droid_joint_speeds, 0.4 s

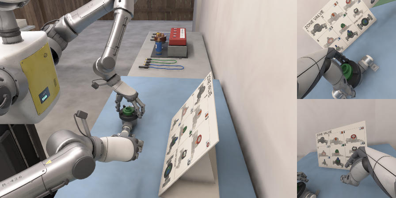R joints 3 85 -9 130 -108 30 -105, 474 -231 151, 13 75 -64, 99 -17 0, 16, tips 15 28 134, 17 74 135, 7 47 80, -11 44 71. L joints 119 36 -117 137 -135 58 -56, 432 59 70, 1 3 -100, -95 32 0, 98, tips 9 6 134, 24 -108 136, 4 -108 136, -12 -46 61. Torso joints 683. Base. Camera 551 -757 637, -3 85 -52, 100 2 -2

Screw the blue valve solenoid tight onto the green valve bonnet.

[0.00, 0.00, 0.00, 0.00, 0.00, 0.00, 0.00, 0.84, 0.000, 0.000, 0.000, 0.000, 0.000, 0.000, 0.000, 0.000, 0.000, 0.000, 0.000, 0.000, 0.08, 0.04, 0.01, 0.01, 0.09, -0.05, -0.05, 0.02, 0.001, 0.002, 0.000, 0.000, 0.000, 0.000, 0.003, 0.001, 0.000, 0.001, 0.003, 0.014, 0.000, 0.000, 0.000, 0.000]
